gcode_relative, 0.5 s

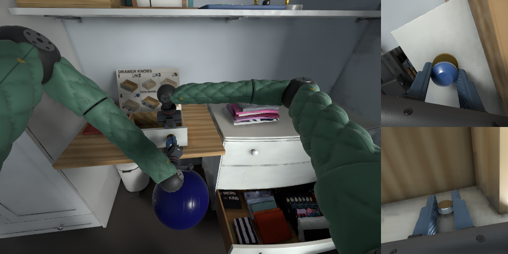R 753 -92 67, 0 0 -100, -14 -99 0, 22. L 692 -81 66, 99 -15 1, 10 61 -79, 37. Base. Camera 149 -27 533, 78 -22 -58, -27 -96 0

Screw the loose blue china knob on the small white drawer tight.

T1 G91 G1 X-0.1 Y-0.3 Z0.1 A0.0 B0.0 C0.0 S0.0
T2 G91 G1 X-0.3 Y-0.7 Z0.0 A-0.3 B0.0 C-0.1 S52.0
